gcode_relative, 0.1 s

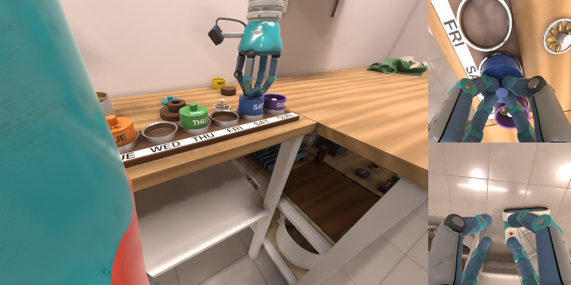R 241 -622 103, 1 1 -100, -65 76 0, 30, tips 0 -22 123, 22 0 123, 0 21 123, -22 0 123. L 411 304 72, 0 0 -100, -32 95 0, 10, tips 0 13 123, 10 0 122, 0 -10 123, -13 0 123. Base. Head 54 34. Camera 129 71 174, 49 66 -56, 80 -59 0

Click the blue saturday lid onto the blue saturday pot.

T1 G91 G1 X0.0 Y0.0 Z0.0 A0.0 B0.0 C0.0 S29.7
T2 G91 G1 X0.0 Y0.0 Z-2.9 A0.0 B0.0 C0.0 S0.0
